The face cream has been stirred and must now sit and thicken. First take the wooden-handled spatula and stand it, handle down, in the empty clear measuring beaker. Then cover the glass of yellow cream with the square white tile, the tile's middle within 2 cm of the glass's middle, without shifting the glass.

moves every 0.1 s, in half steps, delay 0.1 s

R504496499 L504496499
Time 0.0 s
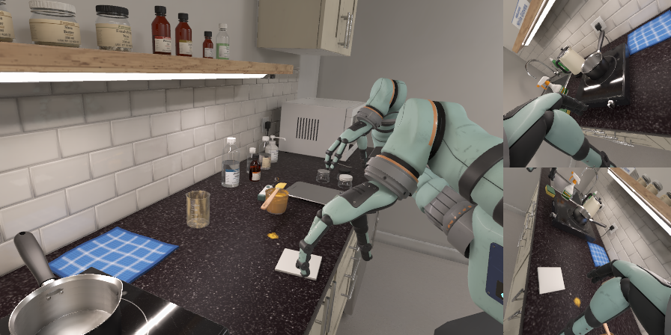C518 R563559446500600500405500470081t513490603i518589604m503590605e614562502 L530563346500600500595500530081t513510603i518411604m503410605e589544292

R504492499 L504490499e503490503
R506478500501500502500e507480502 L506478500e516462502
R509462501e512462504 L509462501499500503500e527438504
R511452500e512450504 L511448500e529432508
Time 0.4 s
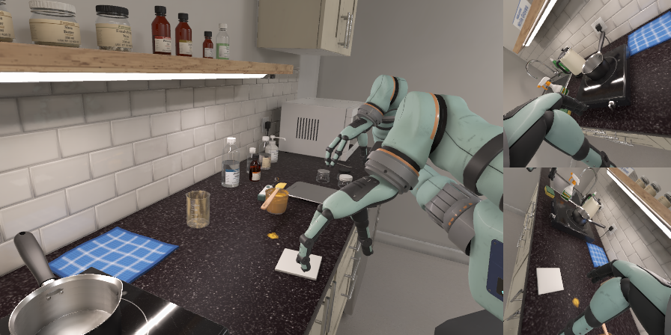C518 R564555447499600500405500470081t513490603i518589604m503590605e616558502 L531558347500600499595500530081t513510603i518411604m503410605e592536293

R508444499e504444500 L508442499e526434511
R503448497e500450500 L503448497e520444512
R499458496e503456503 L499460496e514456509
R499460496e503458503 L499462496e513458510
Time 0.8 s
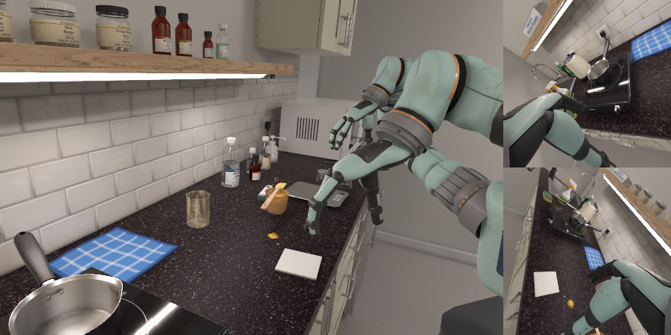C518 R564544447500600500405500470081t513490603i518589604m503590605e617546502 L531547347499600499595501530081t513510603i518411604m503410605e597522295

R501462497e505460502 L502462499e512458508
R504460499e505460502 L504462499e510460509
R504460499e503460503 L504462499e510462509
R502460499e503460501 L501462497e508462510
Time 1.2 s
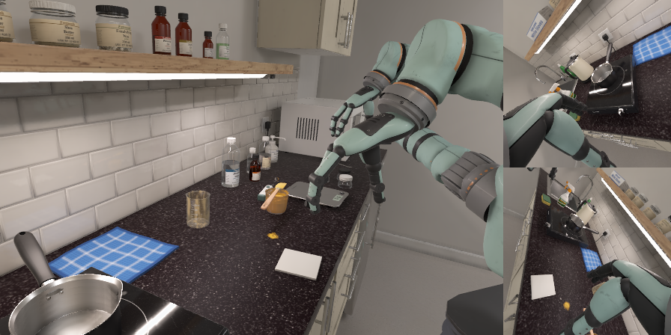C518 R564537447500600500405500470081t513490603i518589604m503590605e617539503 L531540347499600499595501530081t513510603i518411604m503410605e600515297

R501460497e501460502 L499464496e508462510
R499464496e501462502 L499470496502500499500e507464508
R499476496500500500500e503468503 L499478498e504470505
R501490497e499488503 L501492497
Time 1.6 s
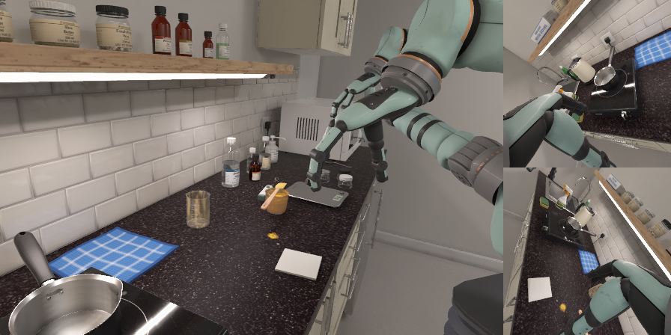C518 R563529446500600500405500470081t513490603i518589604m503590605e618529503 L530532347500600500595500530081t513510603i518411604m503410605e602504299

L501498497500500500500
hold
R501494497
hold
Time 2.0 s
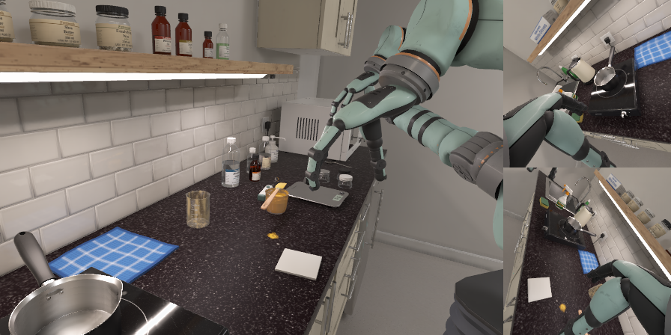C518 R563529446500600500405500470081t513490603i518589604m503590605e617529503 L530533347500600500595500530081t513510603i518411604m503410605e602505299

hold
Ri499500500m500494500
Ri497500500m500472495 L506496498
Ri496500500m501453477
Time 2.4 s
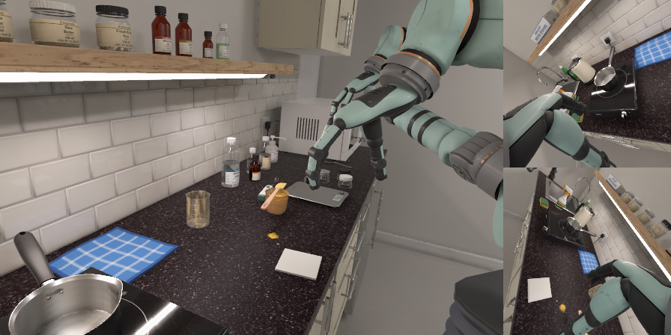C518 R563529446500600500405500470081t513490603i517589604m503579605e617529503 L530533347500600500595500530081t513510603i518411604m503410605e602504299

Ri496500500m502458464
Rm503477467
hold
Rm500498493
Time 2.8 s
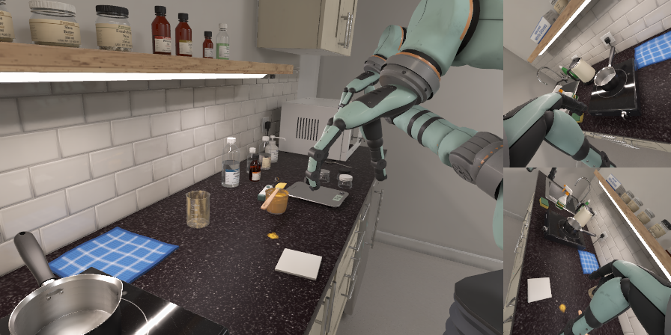C518 R563529446500600500405500470061t513490603i513589604m505537567e617529503 L530533346500600500595500530081t513510603i518411604m503410605e602504298

Rm500500495
hold
R500502504500502500500m500500498
R494510511500506500500t500503501i500493502
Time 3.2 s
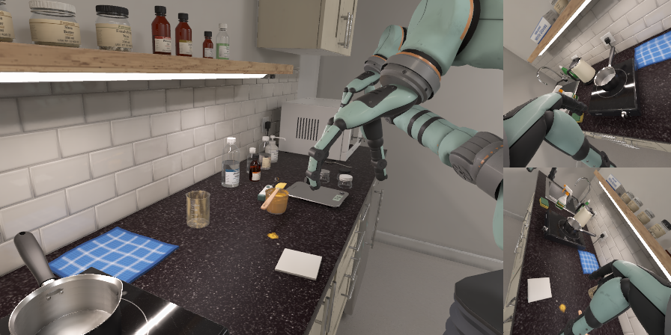C518 R563529447500600500405500470061t513489603i513589604m505537563e617529503 L530533346500600500595500530081t513510603i518411604m503410605e602504298

R485520523502510499500t500508501i500488495
R480532536504514500500t500510498i500485490
R471544548504518500500t500512492i500488486
R464552557503522501500t500511487i500490491
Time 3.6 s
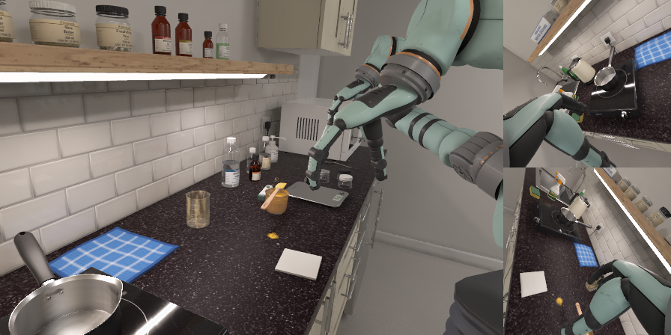C518 R558537455501600502402501480040t513501602i513571595m505537563e621533505 L530533346500600500595500530081t513510603i518411604m503410605e602504298

R459558561504524500500t500510488i501490496
R458560563504524500500t500511493i501490499
R459560565504524500500t501510497i501495500
R457562566505526502500t501506499i501496500
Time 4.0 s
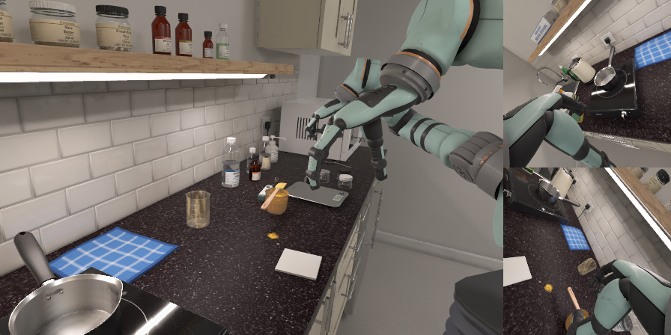C518 R548551469502600504400502498021t513514591i514560591m505537563e624539507 L530533346500600500595500530081t513510603i518411604m503410605e602504298

R456562564505526502500i500498500
R458560563506524500500t500501500
R457560566506526500500t500502500
R455562567505526502500t500501500
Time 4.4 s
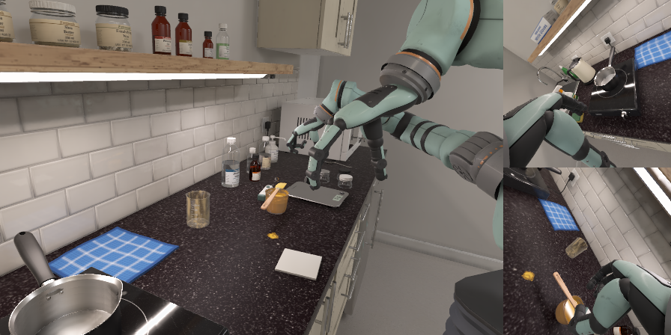C518 R538566484504600507402502518017t514518590i514558591m505537563e624541507 L530533346500600500595500530081t513510603i518411604m503410605e602504298

R458562563505524502500t500503499i501496499m500500499
R461560560505524502500t500502500i500499500m499500500
R466558552505520502500t500502500i500498500m500500499
R473554541503516503500i499502501m500500501
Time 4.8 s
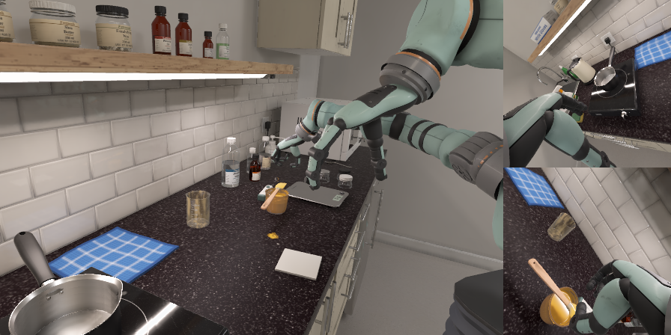C518 R529579496505600509406502533014t514520590i515556591m505537562e621541506 L530533347500600500595500530081t513510603i518411604m503410605e602504298

R483546528503512501500
R491536516503506501500e483486494
R497524508
R500512500501502502500 L504496499
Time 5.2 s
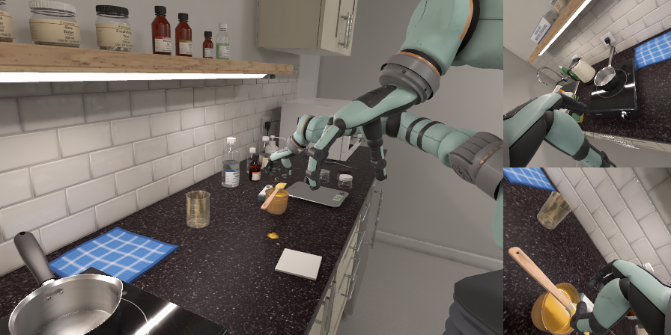C518 R525590502505599510408501540014t514521590i514558592m505537563e617538505 L530533346500600500595500530081t513510603i518411604m503410605e602504298

R504502499
hold
hold
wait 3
R505492496
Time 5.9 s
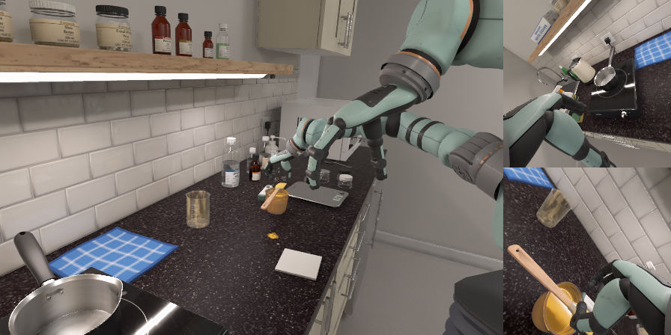C518 R525591502505599510409500540014t514521590i514558592m505537563e617538505 L530533347500600500595500530081t513510603i518411604m503410605e602504298

hold
hold
hold
R504504499
R503514501
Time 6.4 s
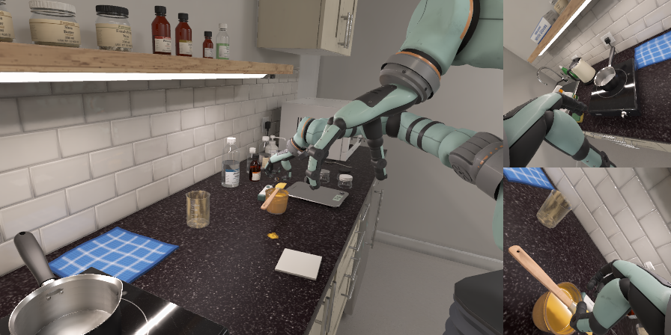C518 R526590502505599510409500540014t514521590i514558592m505537563e618539505 L530533347500600500595500530081t513510603i518411604m503410605e602504298

R503524501
R503534501
R502534499
R502528499500498500500
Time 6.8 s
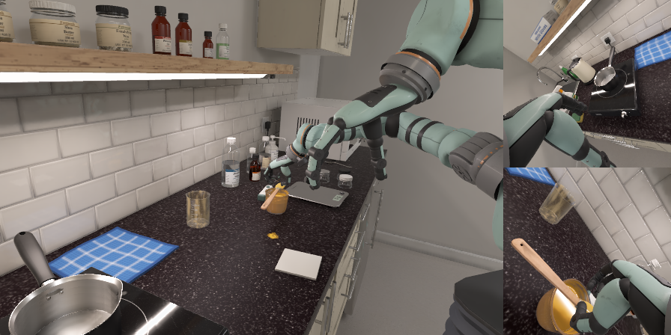C518 R526596502505599510409500540014t514521590i514558592m505537563e617539505 L530533347500600500595500530081t513510603i518411604m503410605e602504298

R504516499
R504506499
hold
R504496499
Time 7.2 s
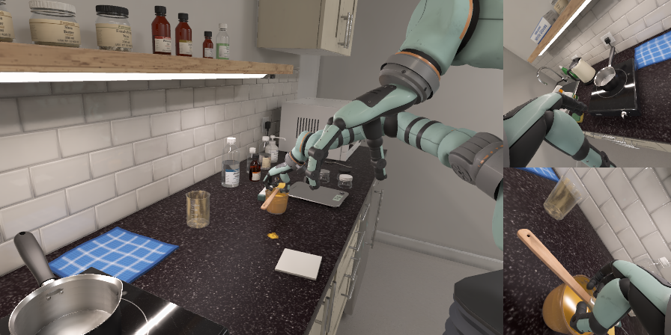C518 R525601502505599510408501540014t514521590i514558592m505537563e616538505 L530533347500600500595500530081t513510603i518411604m503410605e602504298

Rt500502501i500497500
Rt501505501i501495500
Rt501504500i501494500
Rt501503500i501494500
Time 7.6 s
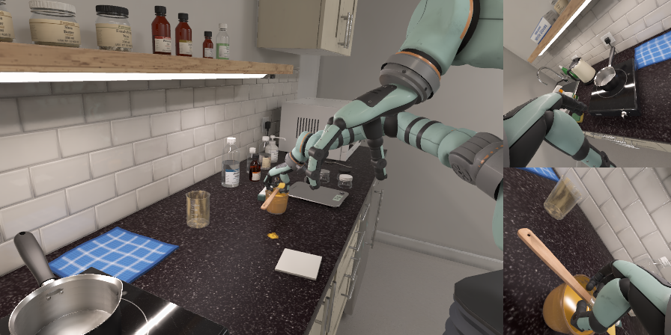C518 R525602502505599510408500540008t515525591i515554592m505537563e616538505 L530533347500600500595500530081t513510603i518411604m503410605e602504298

Rt500502500i501494500
Ri501494500
Rt500502500i501494500
Rt500500499i500498499m500500499
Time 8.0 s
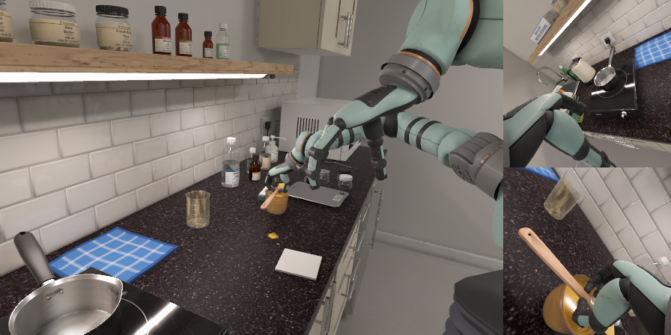C518 R525602502505599510408500540004t515526591i516548593m505537563e616538505 L530533347500600500595500530081t513510603i518411604m503410605e602504298

Rt500504497i500495496m500500498
Rt501509495i501492494m500500497
Rt501510495i502491494m500500497
R504492499t501511495i502490495m500500497
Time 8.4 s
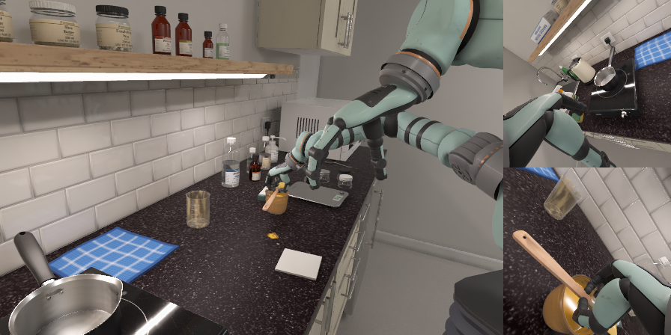C518 R525602502505599510408500540002t515527590i516546591m505537560e616538505 L530533347500600500595500530081t513510603i518411604m503410605e602504298

R504486499m500500497
R504476499
R504464499m500500497
R504454499
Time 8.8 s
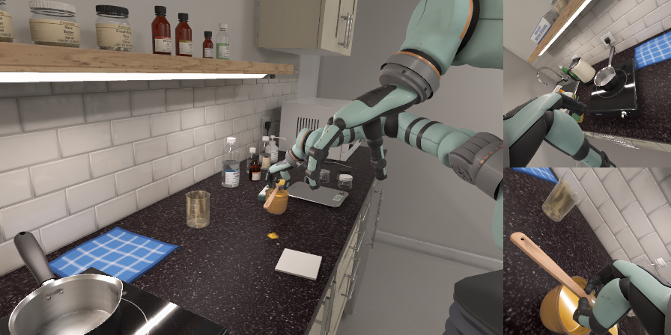C518 R525598502505599510408500540002t514527590i516546591m505537557e616539505 L530533347500600500595500530081t513510603i518411604m503410605e602504298

R504450499
R504460499m500500498
R502474499
R501486497
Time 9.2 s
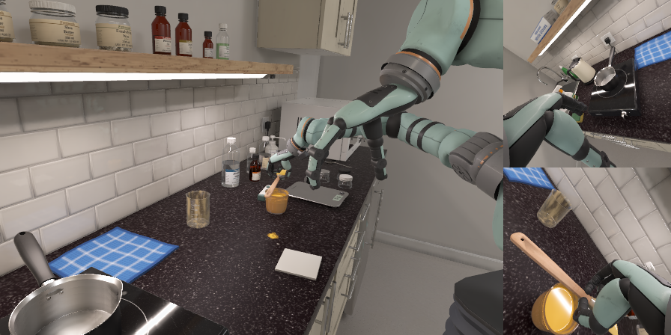C518 R526590502505599510408500540002t514527590i516546591m505537554e618539505 L530533347500600500595500530081t513510603i518411604m503410605e602504298

Rm500501499
hold
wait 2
R504496500e499526503
Re500550504
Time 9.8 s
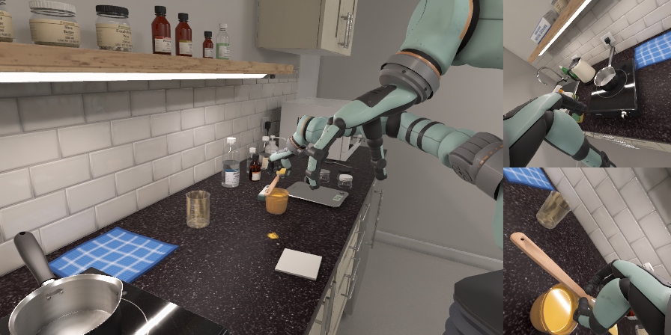C518 R525589502505599510408500540002t514527590i516546591m505538553e618539505 L530533347500600500595500530081t513510603i518411604m503410605e602504298

Re499556503
Re493558498 Le497504503
R501496497503500501500e490556495
R496492495504500500500e490530495
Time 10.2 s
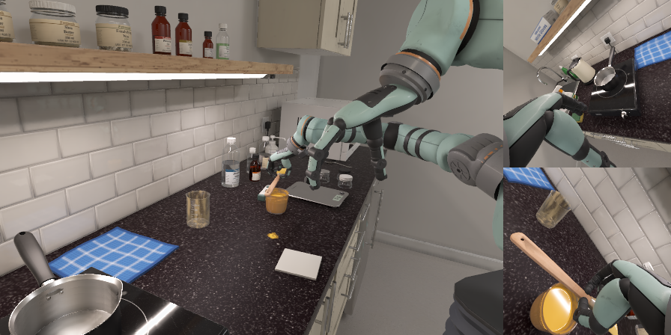C518 R525589503505599510408500540002t514527590i516546591m505538553e617554506 L530533347500600500595500530081t513510603i518411604m503410605e602505298

R490488495506498498500e483500496
R476480492512496498500
R463474488516494498500
R447464486522490496500
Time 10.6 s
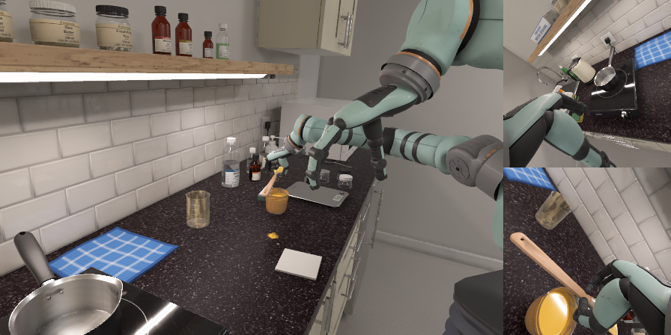C518 R521587502506598517407499538002t514527590i516546591m505538553e611549504 L530533347500600500595500530081t513510603i518411604m503410605e602505298

R437458486528488495500e427464473
R431452488531490497500e422506466 Le499500503
R428454485531488497500e420532460
R428458481530486495500
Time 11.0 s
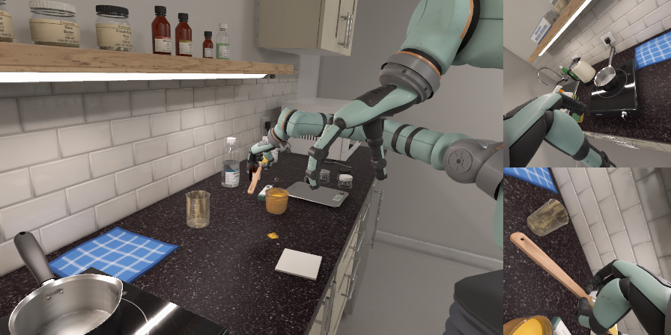C518 R506578500508592538405496530002t514527590i516546591m505538553e594547497 L530533346500600500595500530081t513510603i518411604m503410605e602504298

R428462481532486494500
R426466480533486496500
R426470480533486496500
R426474480535486495500
